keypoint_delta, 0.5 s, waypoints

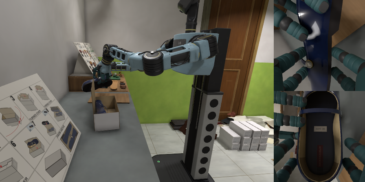R -205 236 1096, 20 31 -93, -28 93 25, 77, tips 18 -46 131, 19 47 131, -19 46 131, -19 -46 131. L -232 215 1030, -40 84 37, 65 54 -53, 34, tips 19 25 130, 19 -26 131, -19 -25 131, -19 26 131. Base. Camera 381, 1 26 96, 100 -4 0

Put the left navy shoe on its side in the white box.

R491477545498504502500496500t500499500m500501500r500500500 L514492507494496497509515477t500491498i500516496m500514496r500485496 B500500500
